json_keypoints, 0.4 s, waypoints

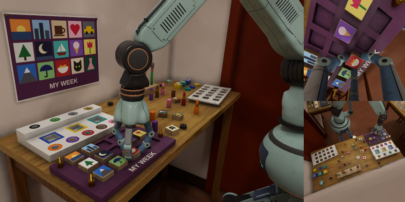R 380 333 39, 1 1 -100, -99 17 -1, 37, tips 0 -24 146, 24 13 146, -24 13 146. Base. Camera 116 808 370, 38 -86 -33, -91 -42 4
{"arm": {"points": [379.4, 332.3, 158.8, 408.2, 328.3, 38.9, 352.3, 337.9, 38.6], "thumb": [0.0, -24.1, 145.8], "index": [24.4, 13.2, 145.9], "middle": [-23.8, 13.2, 146.4]}, "base": [0.0, 0.0, 0.000]}

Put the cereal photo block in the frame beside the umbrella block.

{"arm": {"points": [379.4, 332.3, 159.0, 411.4, 327.8, 39.3, 349.2, 338.4, 38.8], "thumb": [0.0, -28.5, 145.8], "index": [27.8, 15.5, 146.1], "middle": [-27.1, 15.4, 146.5]}}
